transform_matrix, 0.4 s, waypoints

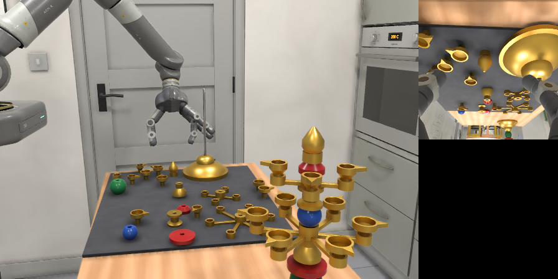R 552 190 118, 4 -48 -88, 100 7 1, 102, tips 0 -69 176, 30 125 157, 0 57 178, -30 125 157. Base. Camera 616 -1077 438, 4 97 -25, 100 -5 -2
matrix: -0.057 0.998 0.040 0.552 0.876 0.070 -0.477 0.190 -0.478 0.008 -0.878 0.118; gripper: 0.102; thumb: 0.000 -0.069 0.176; index: 0.030 0.125 0.157; middle: 0.000 0.057 0.178; ring: -0.030 0.125 0.157
base: 0.000 0.000 0.000

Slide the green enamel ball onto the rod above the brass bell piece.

matrix: -0.072 0.997 0.036 0.489 0.878 0.081 -0.472 0.161 -0.474 -0.002 -0.881 0.120; gripper: 0.076; thumb: 0.000 -0.054 0.176; index: 0.030 0.124 0.157; middle: 0.000 0.045 0.178; ring: -0.030 0.126 0.156
